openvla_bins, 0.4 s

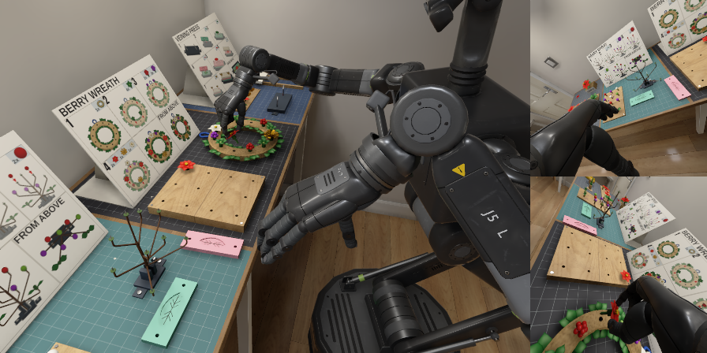R -99 -139 1064, -1 80 61, -72 41 -56, 15, tips 15 26 124, 15 68 125, 7 44 63, -10 43 56, -22 42 51. L 61 90 482, -2 80 60, 100 -1 4, 96, tips 15 12 123, 21 -106 124, 4 -106 125, -13 -107 122, -28 -104 102. Base. Camera 633, 2 -80 -61

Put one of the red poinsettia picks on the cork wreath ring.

129 129 128 134 116 137 0 128 128 128 128 128 128 128 128 128 128 128 128 128 128 128 128 128 128 128 128 128 255 128 128 128 128 128 128 128 128 128 128 128 128 128 128 128 128 128 128
